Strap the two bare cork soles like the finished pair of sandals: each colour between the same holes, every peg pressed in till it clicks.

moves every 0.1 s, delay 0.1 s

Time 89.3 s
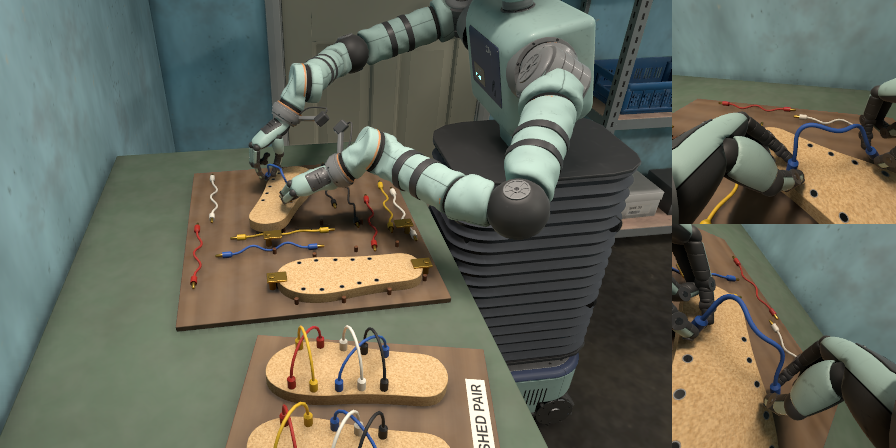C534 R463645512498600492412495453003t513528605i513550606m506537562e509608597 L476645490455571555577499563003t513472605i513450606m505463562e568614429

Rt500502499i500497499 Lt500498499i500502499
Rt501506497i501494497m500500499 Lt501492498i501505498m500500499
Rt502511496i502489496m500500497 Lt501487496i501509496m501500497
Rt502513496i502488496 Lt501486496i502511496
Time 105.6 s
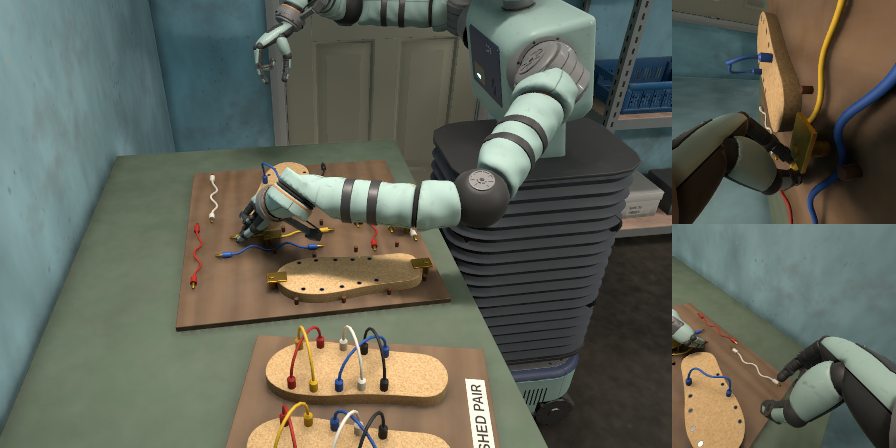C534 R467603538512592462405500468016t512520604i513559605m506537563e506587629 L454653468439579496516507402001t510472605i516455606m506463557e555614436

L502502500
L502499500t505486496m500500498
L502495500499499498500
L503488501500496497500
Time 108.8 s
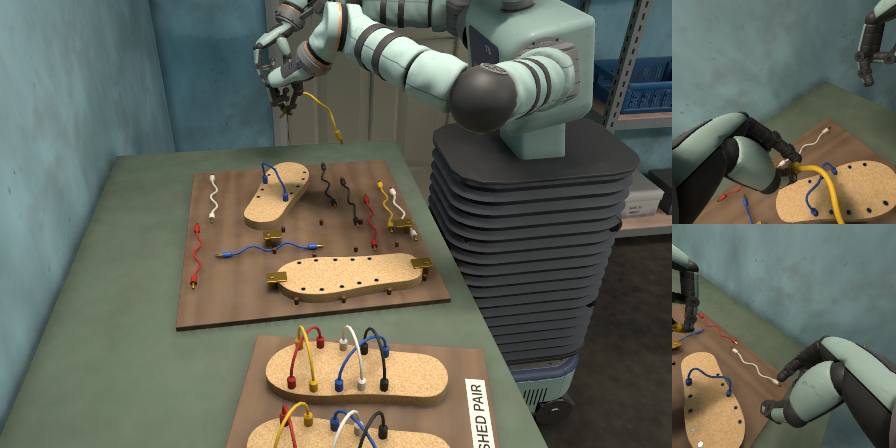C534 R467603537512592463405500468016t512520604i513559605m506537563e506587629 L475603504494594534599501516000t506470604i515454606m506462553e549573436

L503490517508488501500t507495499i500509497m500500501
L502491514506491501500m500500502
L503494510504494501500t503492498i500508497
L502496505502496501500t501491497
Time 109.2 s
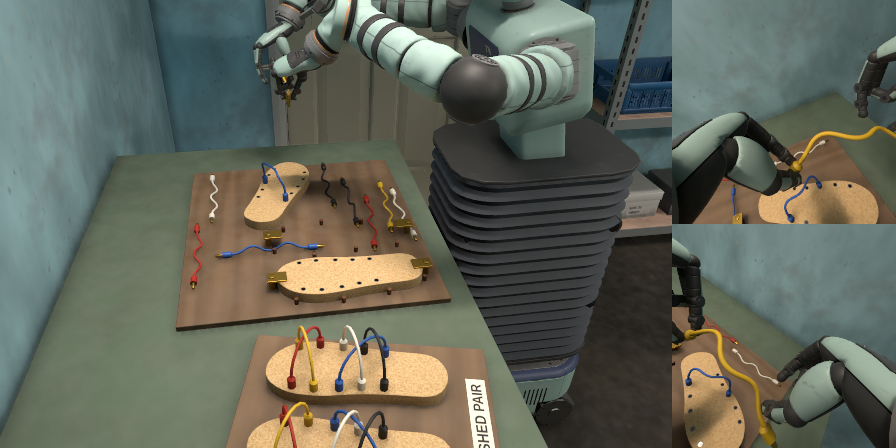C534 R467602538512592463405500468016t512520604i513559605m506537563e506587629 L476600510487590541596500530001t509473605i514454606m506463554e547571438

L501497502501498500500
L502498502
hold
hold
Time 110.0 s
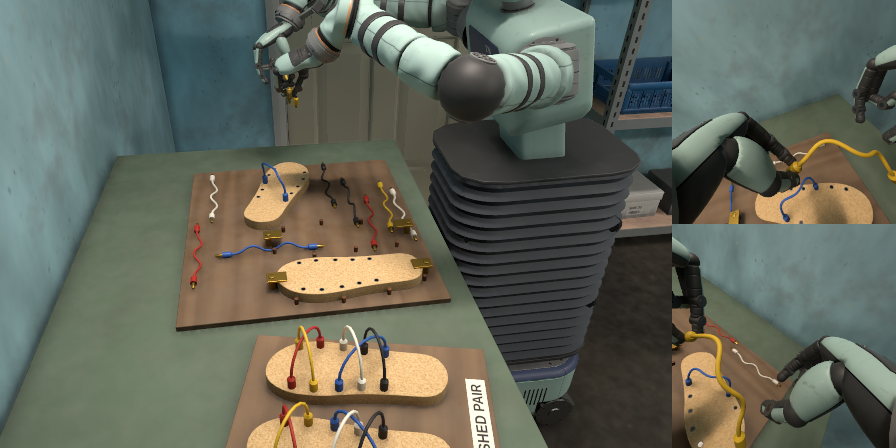C534 R467602537512592463405500468016t512520604i513559605m506537563e506587629 L476599510486590542595500531001t508472604i514454606m506462555e547571438

hold
hold
hold
hold
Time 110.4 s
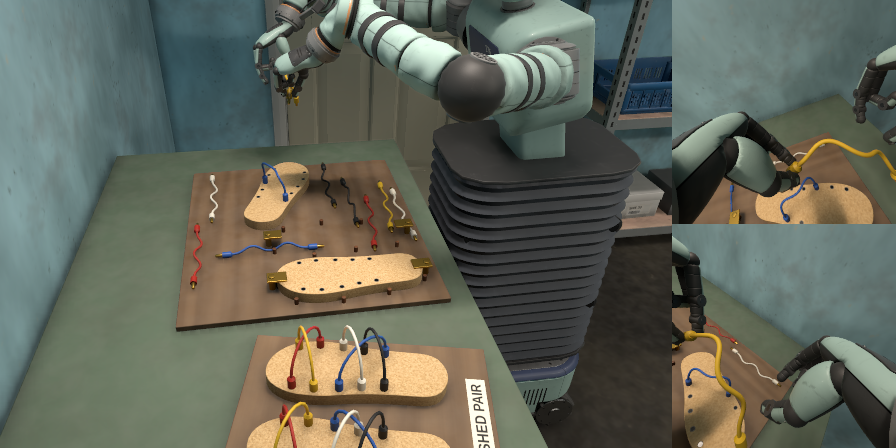C534 R467602537512592463405500468016t512520604i513559605m506537563e506587629 L476599510486590542595500531001t508472604i514454606m506462555e547571438

R504499502501503500500
R508500503502506501500
R513502503504509502500
R517504504505513502500
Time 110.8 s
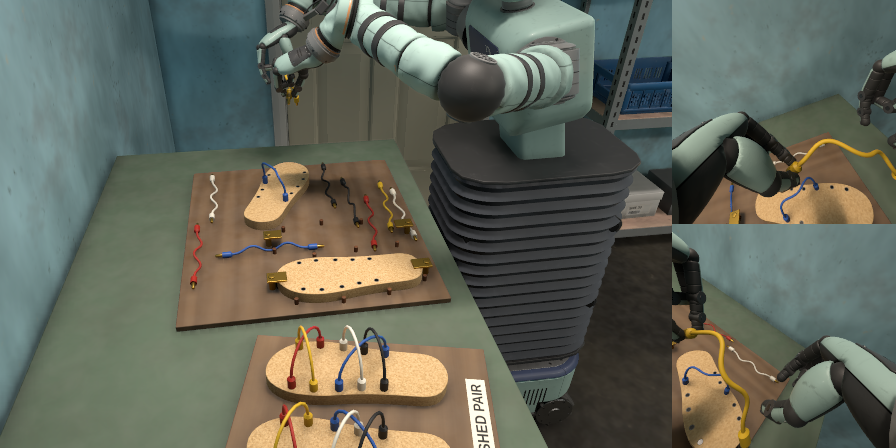C534 R470603538508593465403499477016t512520604i513559605m506537563e506585629 L476599510486590542595500531001t508472604i514454606m506462555e547571438

R518504504506515501500
R518505504506515501500
R515508503505513501500
R510511500504510501500
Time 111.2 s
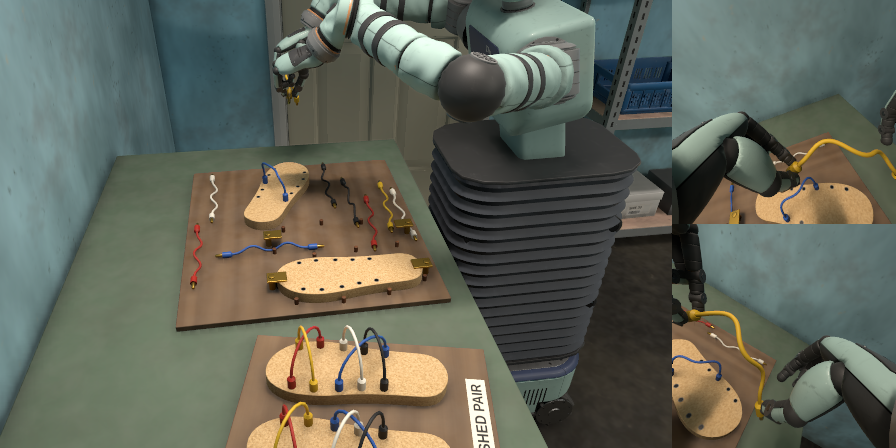C534 R476607540499596472400498499016t512520604i513559605m506537563e506579627 L476599510486590542595500531001t508472604i514454606m506462555e547571438

R506513498
R503512498501501500500t500502500i500498500
R501508499t500504500i500496500
R501503499t500504500
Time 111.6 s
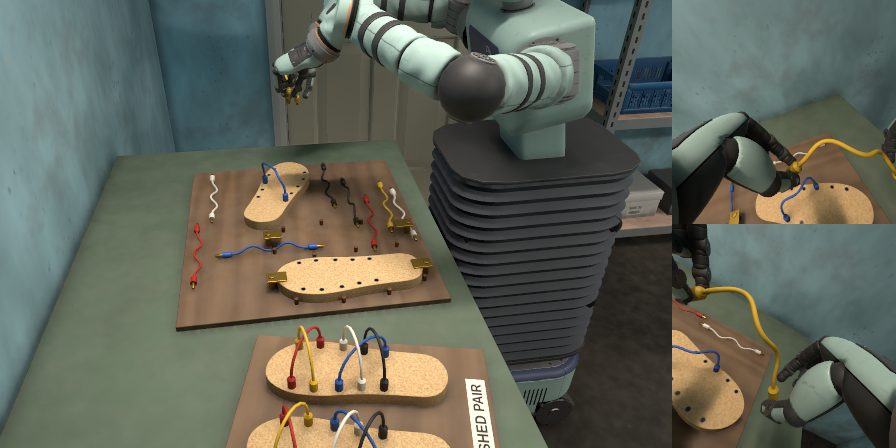C534 R477612539497597474400498503013t513521604i513557605m506537563e505580624 L476600510486590542595500531001t508472604i514454606m506462555e547571438

R501500500t500504500i500496500
Rt500503500i500496500
Rt500503500i500496500
Rt500503500i500496500
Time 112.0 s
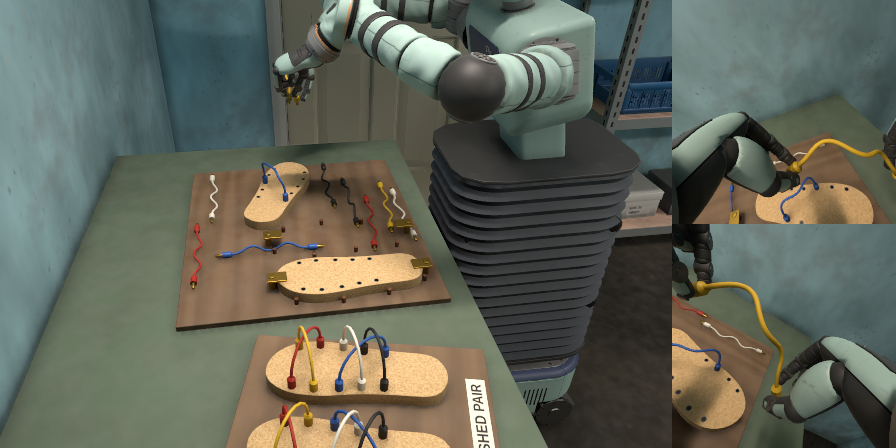C534 R477613539497597474400498503007t513525604i513553605m506537563e505580624 L476599510486590542595500531001t508472604i514454606m506462555e547571438

Rt500503500i500496500
Rt500503500i501495500 L501499501
R501499500499500500500t500504500i501495500 L501500501501499500500
R500501499498499500500t500501500i500498500 L502502502502499500500
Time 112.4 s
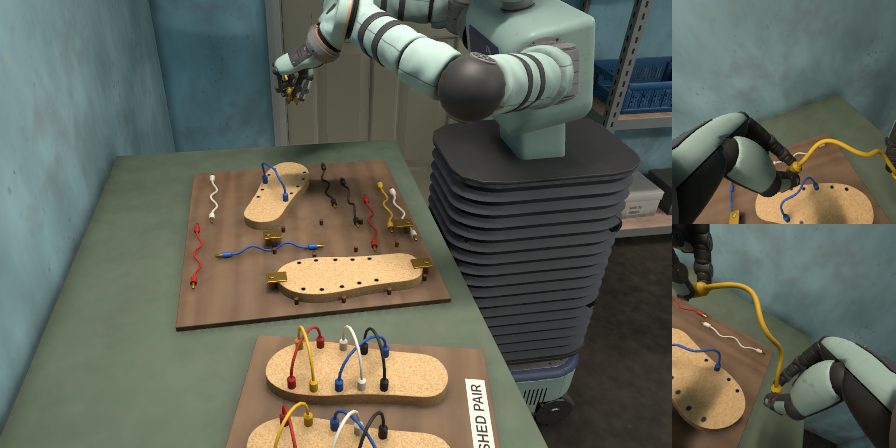C534 R477613539497596473400498503003t513528605i513549606m506537563e505581624 L476600510486589543595500532001t508472604i514454606m506462555e547571438

R497505498496495500500t501505498i501495498m500500498 L503508504504499501500
R495509496493492499500t501510497i502490496m500500497 L503514505507498501500e502509496
R492513494490490499500t501512496i502489495 L504520506511497501500
R490515492488487499500t501512496i501489496m500500497 L505524508513496502500
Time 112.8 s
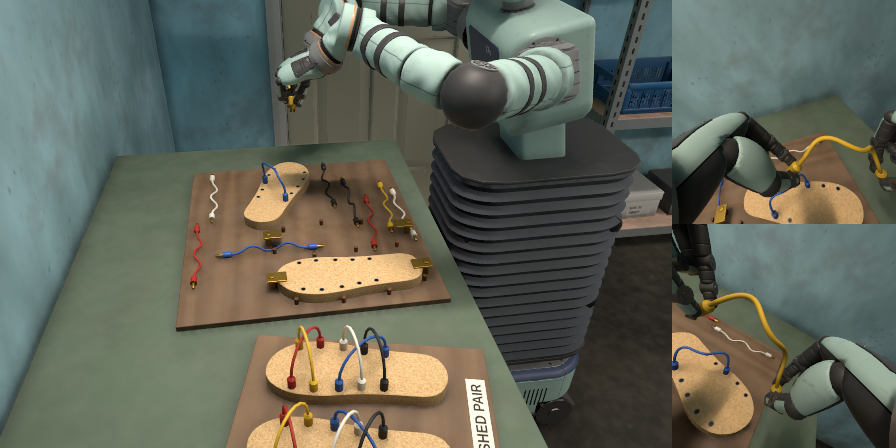C534 R475617536502593464400499492001t513529604i514547605m506537560e506589628 L477606513483584552594497535001t508472604i514454606m506462555e548575436

R490516491488486498500m500500497 L505526508513496502500
R489517491488487498500 L505526508513496502500
R489517491487487497500i502489496m500500497 L505526508513496502500
R490518491488486496500 L506527508513496502500
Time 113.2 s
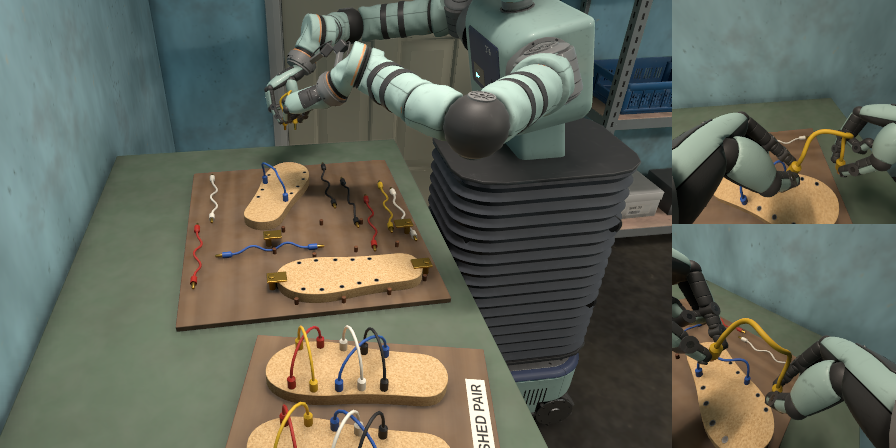C534 R470624532513586451404499474001t513529604i513548605m506537558e508600630 L478617516478573564592493539001t508472604i514454606m506462555e549583434

R490518491488486496500 L506527509513495503500
R489517490488487495500m500500498 L505526509513495503500
R489517490489487495500 L505527509513495503500
R489517490490487495500 L505527509512495503500
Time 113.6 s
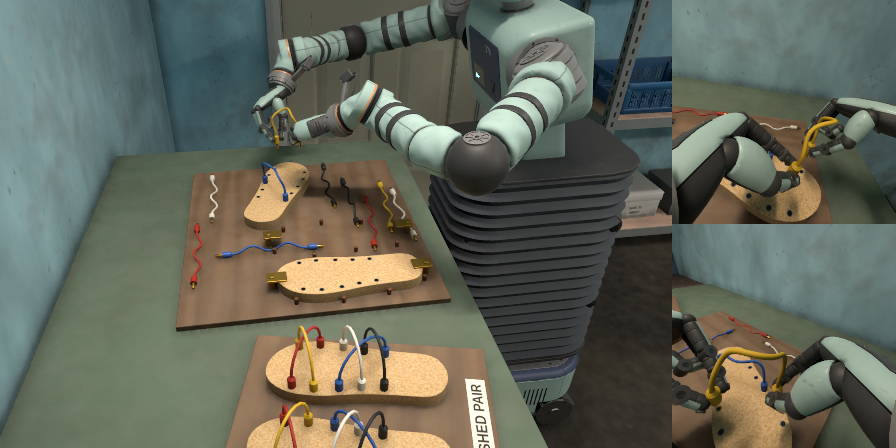C534 R465633526533573440412500452001t512529604i514548605m506537555e510612627 L480630521469556577589488544001t508472604i514454606m506462555e552602434

R489517491491488495500m500500498 L505526508511495503500e513549508
R491516493492490495500 L505523507510496503500e517551510
R496513495494493496500 L504519505507497502500t502491498i502510497e515539510
R499510497497496498500 L503514503504498502500t502490497i502512496e510526508
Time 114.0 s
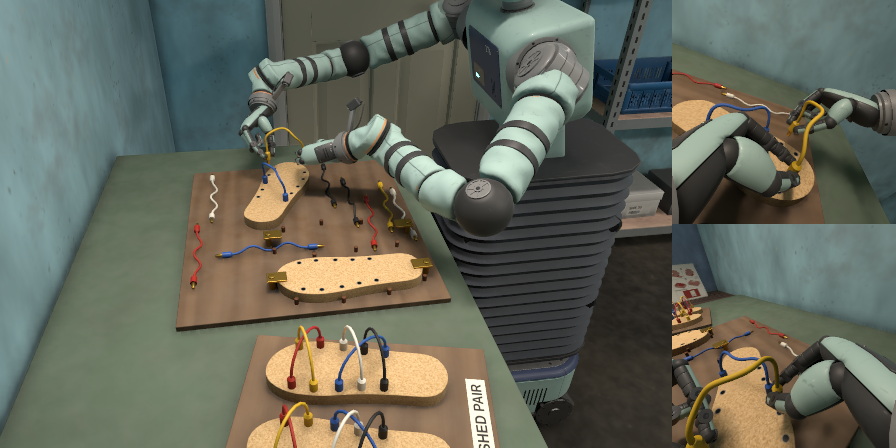C534 R461641523548562439421501439001t512529604i514547605m506537553e511618616 L481641524463543582586484548001t508472604i514454606m506462555e559622437

R500506499 L501507502t502492498i501509497e506516506
R501503501m500501500 Le503510504
Rt501506498 L501499500
Rt500499502i499501502m499499510
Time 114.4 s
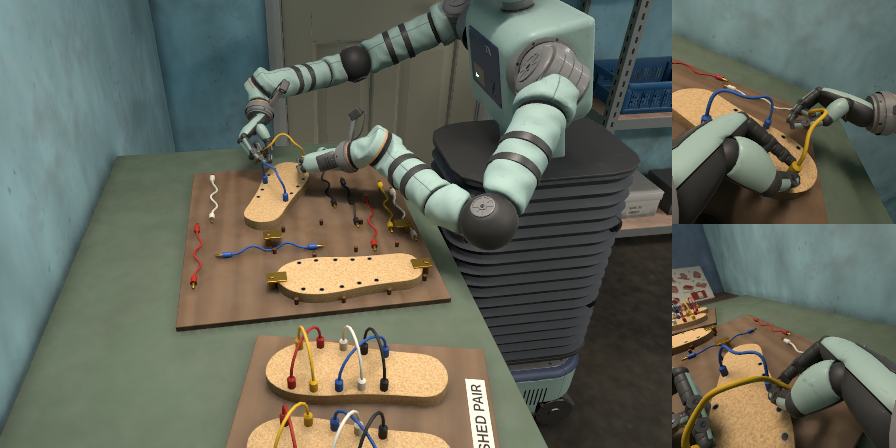C534 R461643523549562439422501438000t513534602i514542604m506538553e512619614 L481643524461541583586484548001t508472604i514454606m506462555e561627439

hold
Rt500501501i500498500
Rt500504500i501495498
Ri501495498
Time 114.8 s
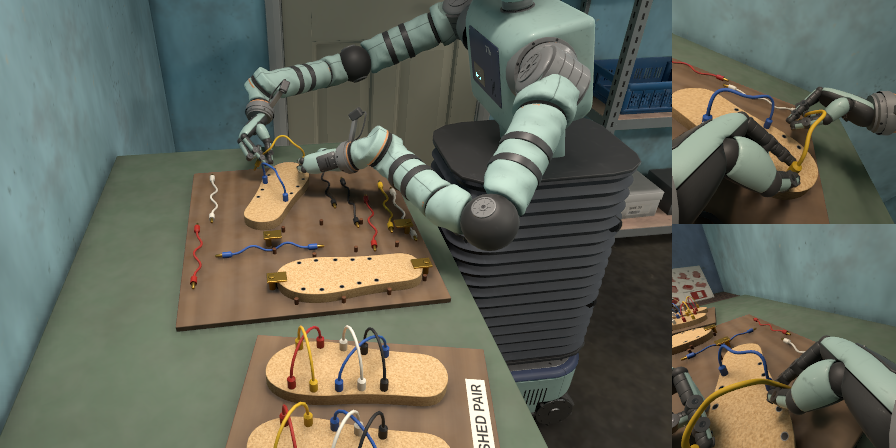C534 R461643523549562439422501438000t512533605i514542605m505536562e512619614 L481643524461541583586484548001t508472604i514454606m506462555e561627439

Rt501505500i501497499
Rt501506500
Rt501507499
Rt500507499
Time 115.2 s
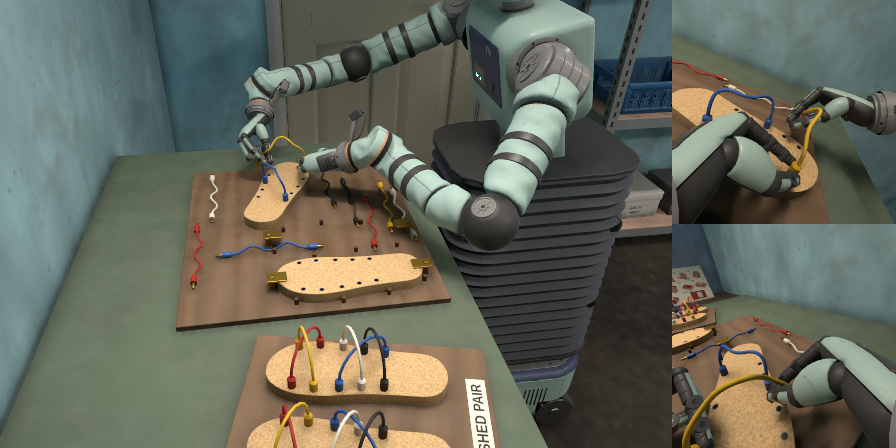C534 R461643523549562439422501438000t512535606i515543605m505537563e512619614 L481643524461541583586484548001t508472604i514454606m506462555e561627439

Ri500497499
Rt501509497i500494498m500500499
Rt502514495i501489496m500500497
Rt502517494i502485494
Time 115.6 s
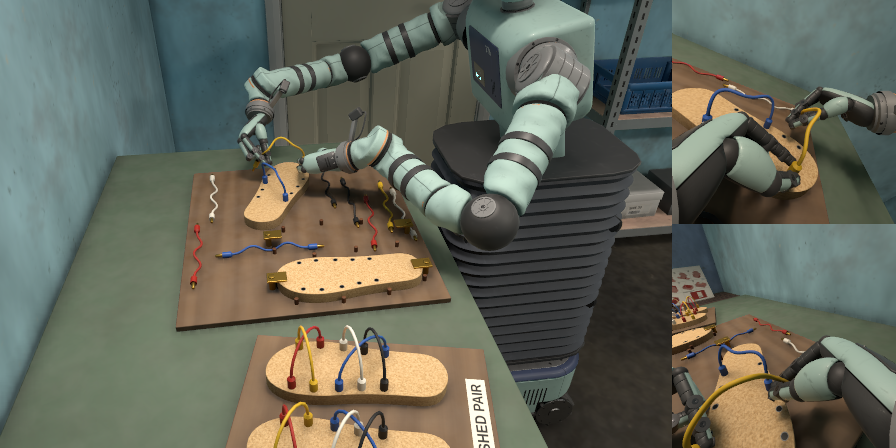C534 R461643523549562439422501438000t512537605i514545606m505537562e512619614 L481643524461541583586484548001t508472604i514454606m506462555e561627439

Ri503485494m501500497
Rm501500497
hold
Rm500500497
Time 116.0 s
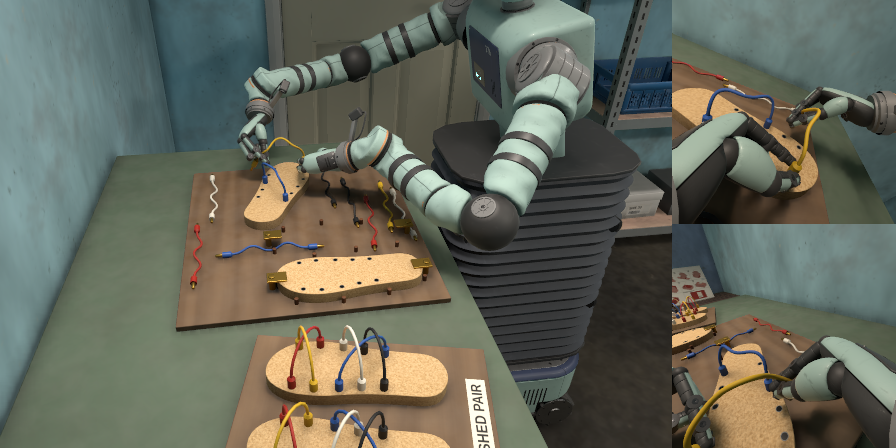C534 R461643523549562439422501438000t507540604i515542605m505537559e512619614 L481643524461541583586484548001t508472604i514454606m506462555e561627439

hold
hold
Rm500500497
hold
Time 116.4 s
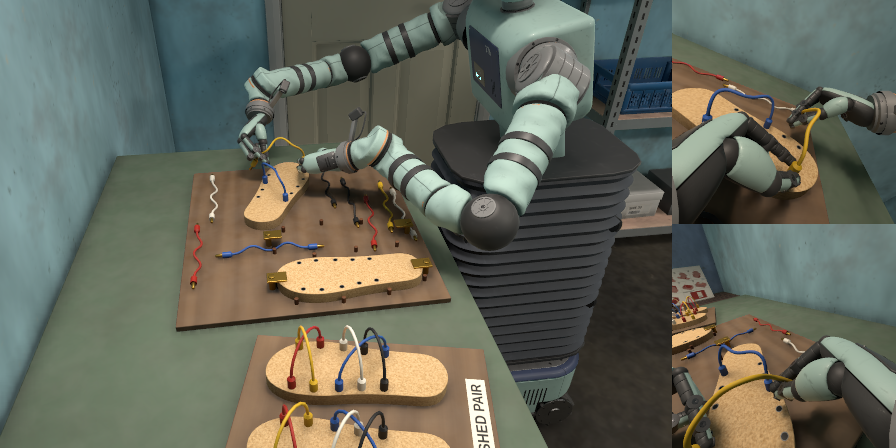C534 R461643523549562439422501438000t507540604i515542605m505538557e512619614 L481643524462541583586484548001t508472604i514454606m506462555e561627439

hold
Rm500500498
Rm500500498
Rm500500498
hold
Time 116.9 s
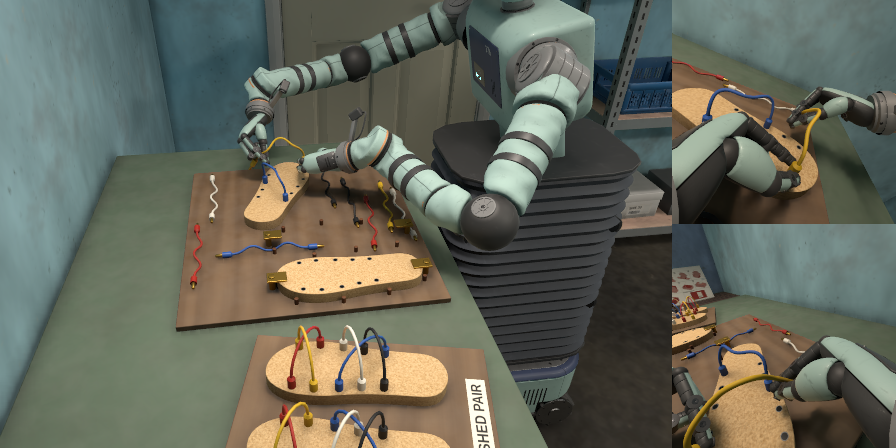C534 R461643523549562439422501438000t507540604i515541605m505539554e512619614 L481643524461541583586484548001t508472604i514454606m506462555e561627439

hold
Rm500499498
hold
hold
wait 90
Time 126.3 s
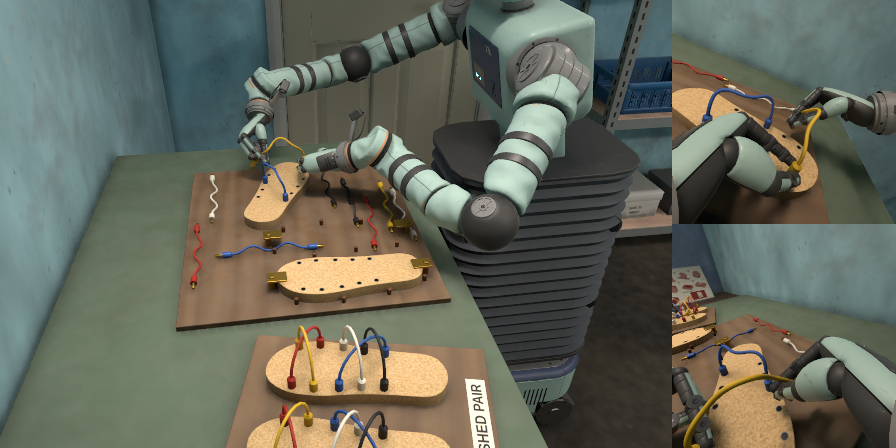C534 R461643523549562439422501438000t507540604i515541605m505538554e512619614 L481643524462541583586484548001t508472604i513454606m506462555e561627439

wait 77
L500499501
Rt507512496 L500500500500499500500e501506504
R502499501t506504499i501495498m500499501 L501502499e503508504
Rt506489501i499509501m500497504 L501503499
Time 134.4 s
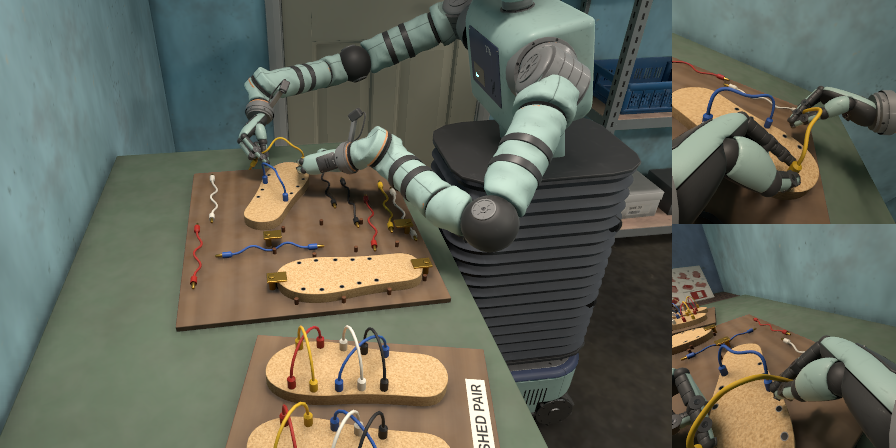C534 R461643523549562439422501438000t507539604i515542605m505538554e512620614 L481644523461541582586484549001t508472604i514454606m506462555e562628439

R501499500t505479501i498516500m500497506 L501503501497500501500
R501500500t505483500i498517500m500499507 L501502501495500502500
Rt502487499m500501504 L501501502493501502500
R501499501t500494499m500501503 L501501502492501503500
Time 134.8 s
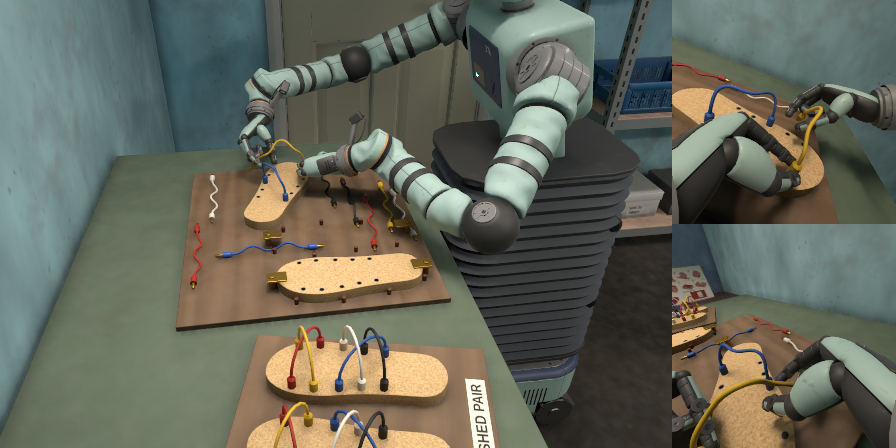C534 R461644522549562439422501438013t513521605i513558605m505536561e512620614 L481646523461546580586489549001t509472604i514454606m506462555e562629440

R501499501 L501500502495501502500
R501499501i500501500 L501500502498500501500i502509497m500500501
R500499503 L501500501499500500500t501490497i502511496
R499498506 L501499500499500500500t500488497i502512496m500500499
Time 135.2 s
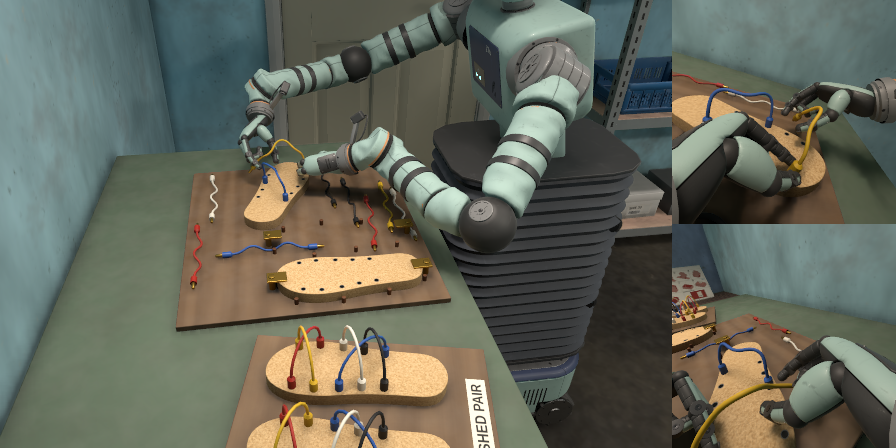C534 R461644523549562439422501438017t512518604i513560605m505536563e512620614 L481647524460549577587494549001t509473604i514455606m505462555e561629441

R497497511 Lt500487496i502513495m500500498
R496496514 Lt500486496i502514495
R496494516501501502500 Lt500485495i502515494
R498493518504501504500 Lm500500499
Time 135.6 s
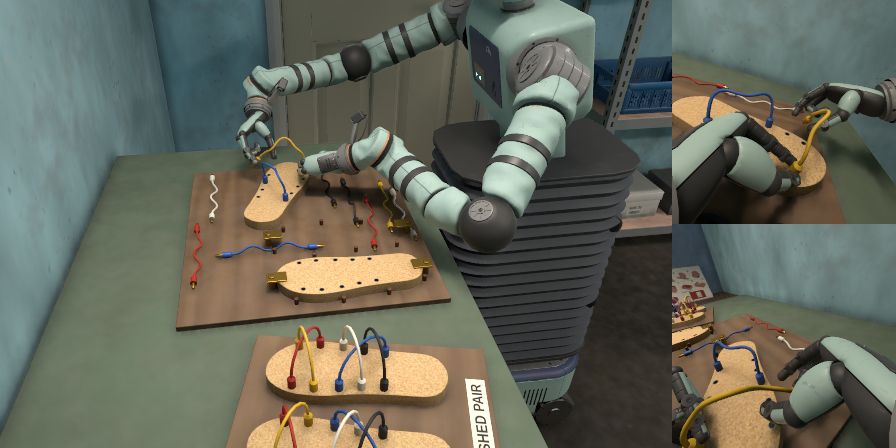C534 R459643528548563439421500438017t512518604i513561605m505536563e512619618 L481646524460549577587494549001t508472604i514455606m506462553e561629441

R500493518508501506500
R501492518510501508500
R502492518511502508500
R502491518512502509500
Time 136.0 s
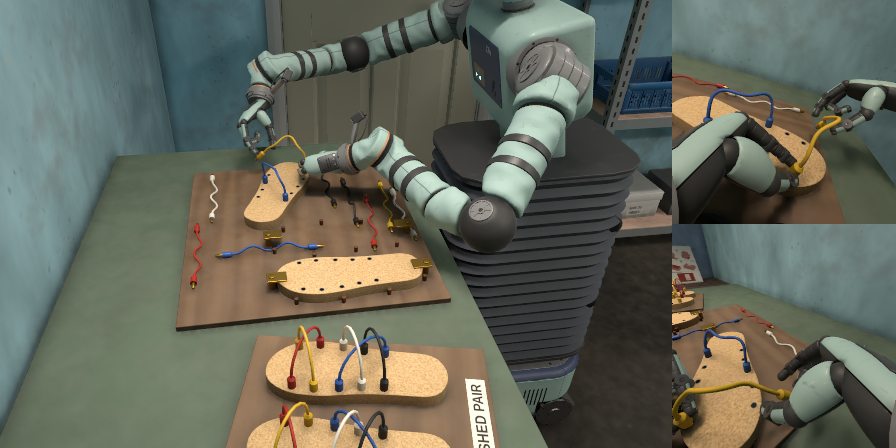C534 R459640537539576448420500440017t512518604i513561605m505536563e511615627 L481646524460549577587494549000t506472604i514457606m506462553e561629441

R502491519513502509500
R502492519513502508500
R502492517511501508500
R502493514510501507500
